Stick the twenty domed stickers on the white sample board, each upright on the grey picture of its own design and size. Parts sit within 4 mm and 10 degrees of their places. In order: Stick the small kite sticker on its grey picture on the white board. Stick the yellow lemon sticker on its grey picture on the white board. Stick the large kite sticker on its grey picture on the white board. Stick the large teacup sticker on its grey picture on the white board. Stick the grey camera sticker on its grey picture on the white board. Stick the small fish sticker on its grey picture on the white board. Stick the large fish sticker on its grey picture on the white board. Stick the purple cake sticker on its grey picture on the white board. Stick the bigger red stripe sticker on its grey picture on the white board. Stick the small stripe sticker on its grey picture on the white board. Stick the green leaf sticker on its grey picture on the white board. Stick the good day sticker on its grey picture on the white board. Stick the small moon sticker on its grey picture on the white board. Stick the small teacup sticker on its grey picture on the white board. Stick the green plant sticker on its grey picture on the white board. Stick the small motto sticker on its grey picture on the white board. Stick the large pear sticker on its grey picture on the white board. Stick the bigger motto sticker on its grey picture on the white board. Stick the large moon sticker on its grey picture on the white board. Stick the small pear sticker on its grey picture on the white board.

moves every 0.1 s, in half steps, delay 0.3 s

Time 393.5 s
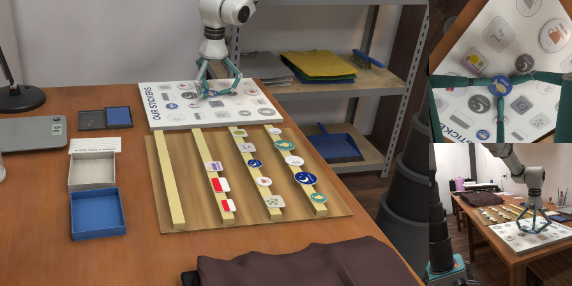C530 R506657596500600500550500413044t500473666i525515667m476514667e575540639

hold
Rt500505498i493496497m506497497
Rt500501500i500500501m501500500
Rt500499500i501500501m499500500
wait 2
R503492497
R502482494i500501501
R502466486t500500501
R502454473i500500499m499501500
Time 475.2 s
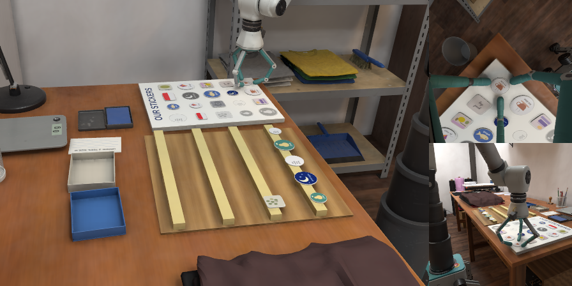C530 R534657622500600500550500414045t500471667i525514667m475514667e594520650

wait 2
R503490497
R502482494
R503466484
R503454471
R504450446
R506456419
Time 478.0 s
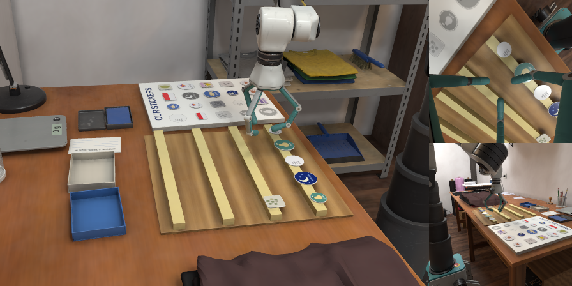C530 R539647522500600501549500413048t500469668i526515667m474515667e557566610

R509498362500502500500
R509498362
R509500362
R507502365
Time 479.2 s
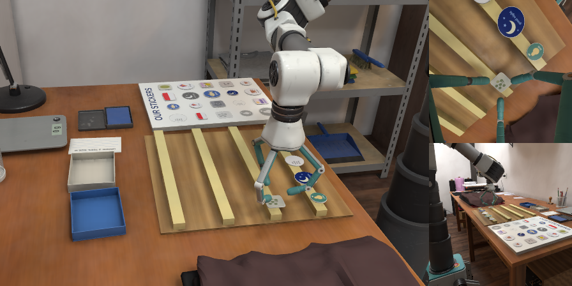C530 R542650460500600501547501412048t500469668i526515667m474515667e548578551

hold
hold
hold
hold
R501506498
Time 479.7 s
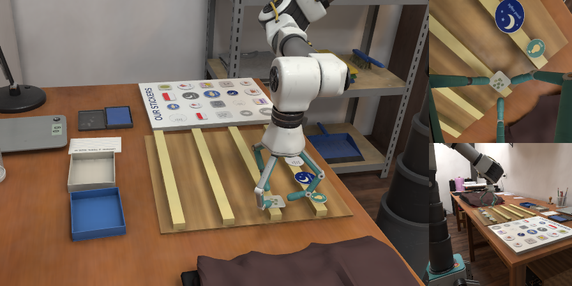C530 R542652459500600500547500412048t500469668i526515667m474515667e548579550

R500514500
R500520500
R502516501
R503510500
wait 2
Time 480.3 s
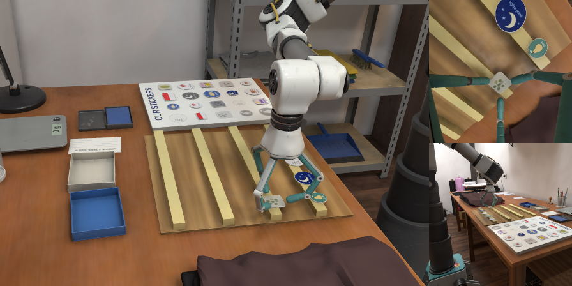C530 R541654459500600500547500412048t500469668i526515667m474515667e549579550

Rt500503500i497499500m502499500
Rt500505500i496498500m504498500
Rt500505500i496498500
Rt500501500i499500500m504498500
Rt500502499i497498499m502499499
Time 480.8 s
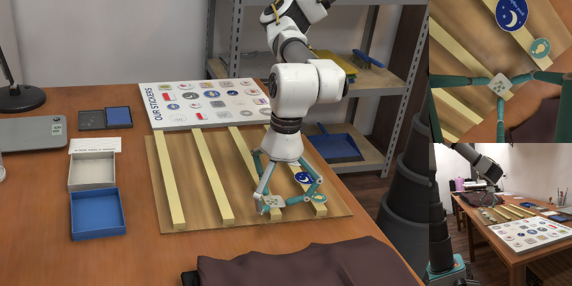C530 R541655460500600500547501412047t500470668i526515667m474515667e549579551

Rt500504498i495497498m503498498
Rt500505498i494497498m504498498
Ri493496497
Rt500505498m505497498
Rt500506498i492495497m506496498
Rt500507497i491495496m507496497
hold
Rt500508497i489494495m509495496
hold
Rt500510496i488493494m510494495
hold
Rt500511495i486492493m512493494
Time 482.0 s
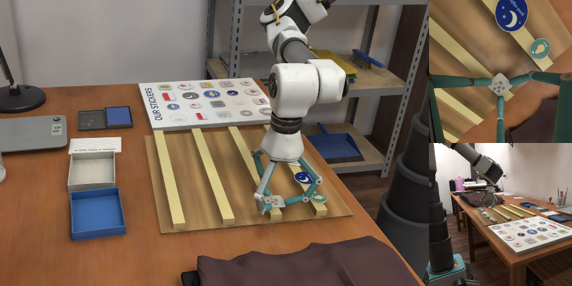C530 R542656460500600500547500412039t500474666i524514667m478513667e549580551

R503498497
R501496498
R502488501
R500480503
R497472516
R494466532
R486466557500498500500
R481470581
R476480603
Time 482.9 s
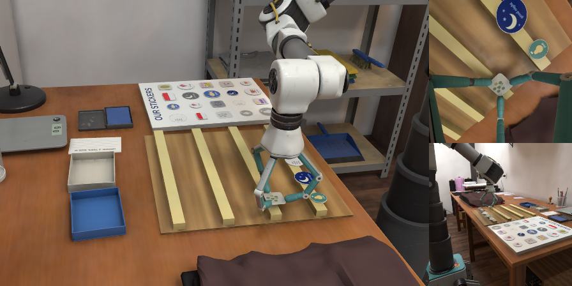C530 R541653460500600500547500412039t500474666i523514667m478513667e548579552

R473490619
R471494625
R470496629501498498500
R470498629e513464621
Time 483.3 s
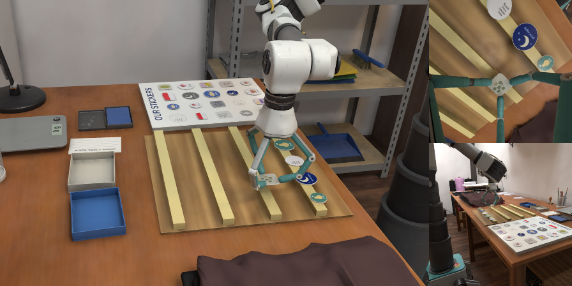C530 R538648472499600500548500412039t500474666i523514667m478513667e547577564

R470498629e517460619
R468498628500498500500e523456616
R468498628
R470498629
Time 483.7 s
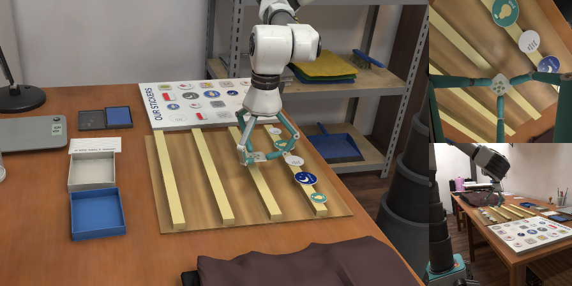C530 R533648494500600500549500413039t500474666i523514667m478513667e548573585

R470498629503498500500
R470498629
R470496629502498501500
R470498629
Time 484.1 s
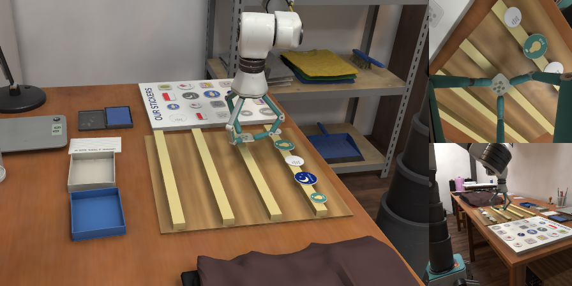C530 R527648516500600499549499413039t500474666i523514667m478513667e553565604

R470500629500498500500
R472510620
R474522606
R481532581502498501500
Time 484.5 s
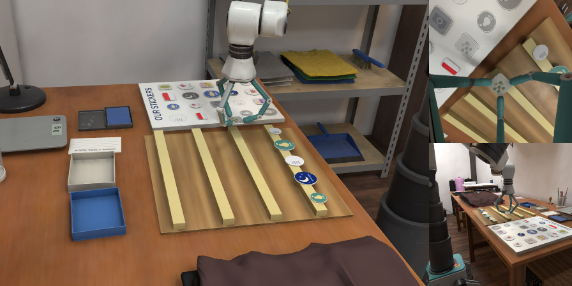C530 R521648539500600500550500413039t500474666i523514667m478513667e560557620

R488536555
R494534529
R497524513
R500516503500500500500
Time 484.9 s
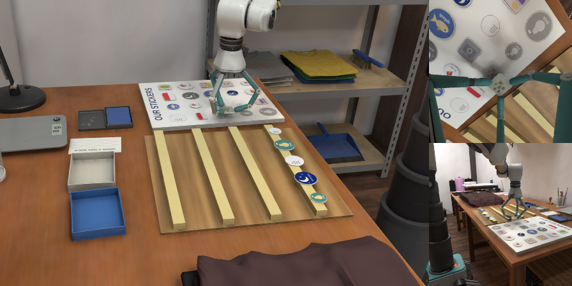C530 R517650556500600500551500414039t500474666i523514667m478513667e566551629

R503508500
hold
hold
hold
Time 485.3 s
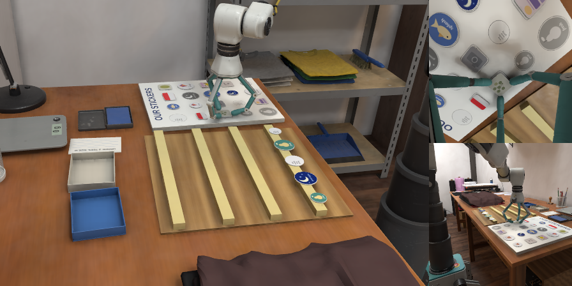C530 R515656562500600500551500414039t500474666i523514667m478513667e567551629

Rt500508497i490493496m510495496
Rt500503499i496498499m503498499
Rt500499500i501500500m499500500
Ri501501500m499501500
Rt500498500i502501500m498501500
Rt500497501i502502500m498502500
Ri502501500m498501500
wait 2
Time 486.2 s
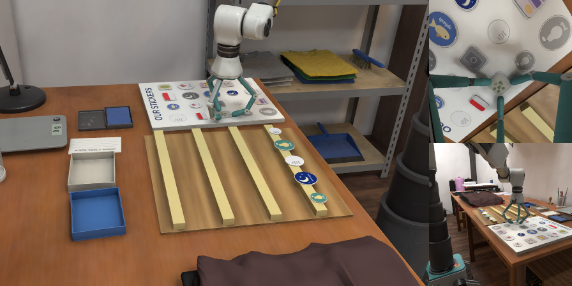C530 R515657562500600500551500414041t500473666i524514667m477513667e567552629

hold
R501490498t500499501
R505482497
R512466492t500500499m499501500
R524456484500502500500t500500499
R546452471500504500500
R569456456500504500500
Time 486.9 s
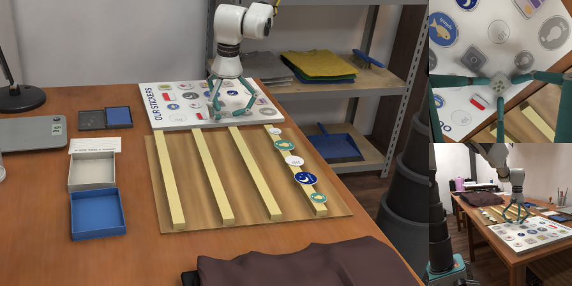C530 R515657561500600500551500414046t500470668i526515667m475514667e567551630

R586468444500504500500e505498504
R594482438t500499501e501508498
R597494435500504500500
R597500435
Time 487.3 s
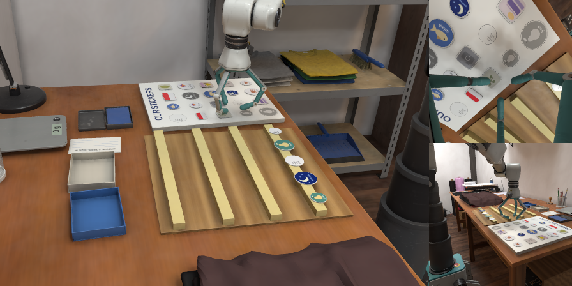C530 R522649557500600500550500413047t500470667i526515667m474515667e568549631

R591508438500504500500m499500501
R582516446
R562522461
R540522474498502499500
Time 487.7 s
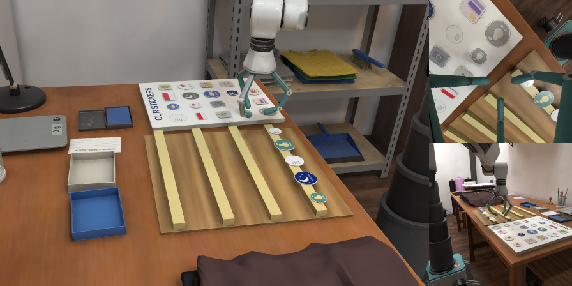C530 R537647547499600500548500412048t500469668i526515667m474515667e568552630

R522518487
hold
R503504497500500500500
hold
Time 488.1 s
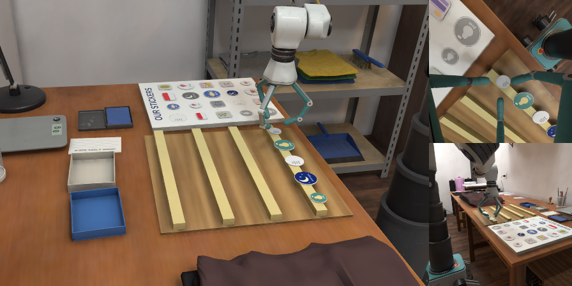C530 R549650540500600500547500412048t500469668i526515667m474515668e568559626

hold
hold
hold
R503508500t500505500i496497500m504498500
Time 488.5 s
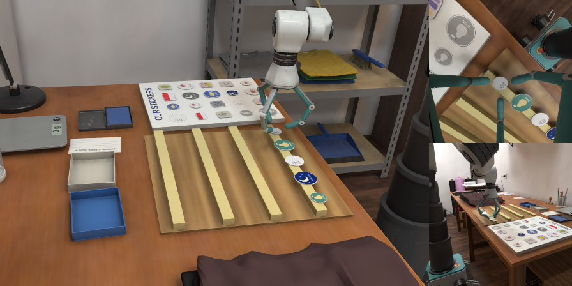C530 R550652539500600500547500412048t500469668i526515667m474515668e569560626

R503516500
R503520500t500505500i496498500m504498500
R501516498t500502499i497499499m503498499
Rt500506497i494497497m507496497
Rt500501500i499500500m501500500
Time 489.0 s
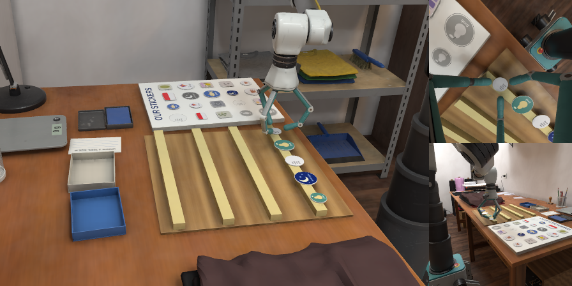C530 R550653539500600500547500412041t500473668i523513667m476514668e569560626

Rt500499501i501501501
hold
Rt500497501
Rm499500500
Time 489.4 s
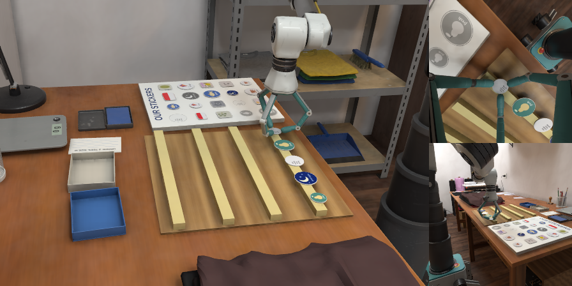C530 R550656539500600500547500412031t500478666i519511666m481511667e569561625

Rt500504501i496497500m504497500
Rt500504501
hold
Ri499499500m501500500
Rt500504498i495497498m504498498
hold
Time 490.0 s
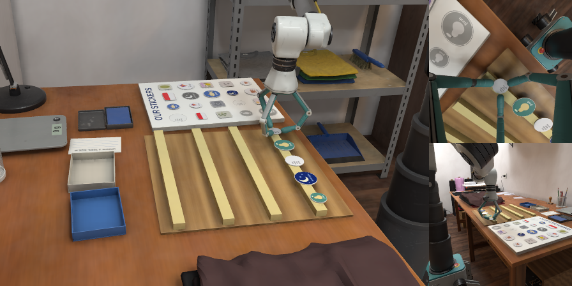C530 R550655539500600500547500412029t500479667i519511667m482510667e569561625

Rt500504498i494497498m505497498
hold
Rt500504498i493496497m506497497
Rt500505498i492496497m507496497
hold
Rt500506497i491495496m508495496
Rt500507497i490494495m509495495
hold
Rt500508496i488493494m511494494
hold
Rt500509495i487493493m512493493
R501496498
R503492500
R500484503t500508496i489493494m511494494
R499478507500498500500t500506498i491494496m509495496
R490470521
R482466537t500506497
